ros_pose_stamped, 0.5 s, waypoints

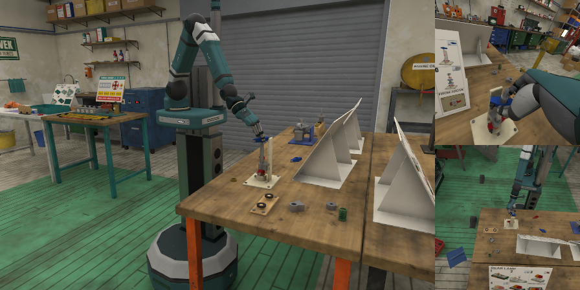R 143 533 193, -34 32 -88, 70 72 -1, 12, tips 15 28 124, 15 64 125, 7 45 62. Base. Camera 1169 1055 471, -78 -57 -26, -58 81 -2
pose: {position: {x: 0.1427, y: 0.5334, z: 0.1925}, orientation: {x: -0.367, y: -0.899, z: -0.088, w: 0.223}}
gripper: {position: 0.0116}
thumb: {thumb_x: 0.0147, thumb_y: 0.0276, thumb_z: 0.1241}
index: {index_x: 0.0151, index_y: 0.0637, index_z: 0.1254}
middle: {middle_x: 0.0068, middle_y: 0.0446, middle_z: 0.0624}
base: {forward: 0.0000, left: 0.0000, turn_left: 0.000}

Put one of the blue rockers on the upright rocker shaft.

pose: {position: {x: 0.1429, y: 0.5335, z: 0.1117}, orientation: {x: -0.367, y: -0.899, z: -0.089, w: 0.224}}
gripper: {position: 0.0000}
thumb: {thumb_x: 0.0172, thumb_y: 0.0476, thumb_z: 0.1181}
index: {index_x: 0.0181, index_y: 0.0448, index_z: 0.1191}
middle: {middle_x: 0.0068, middle_y: 0.0447, middle_z: 0.0623}
